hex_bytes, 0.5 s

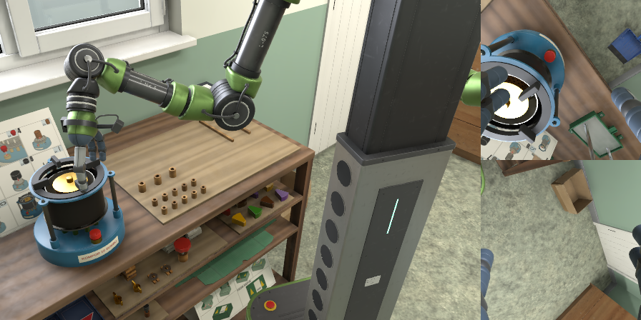R 476 683 1253, -20 84 51, -32 -55 77, 126, tips 0 -75 146, 12 74 147, -12 74 147. L -319 599 811, -1 100 0, 1 0 -100, 98, tips 0 58 146, 12 -57 147, -12 -57 146. Base. Camera 909, 2 57 82, 100 -3 0

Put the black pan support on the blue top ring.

8008008008008008000008008008008008008008008008008197FC7FE800800800390800800800800800800800800800800800800
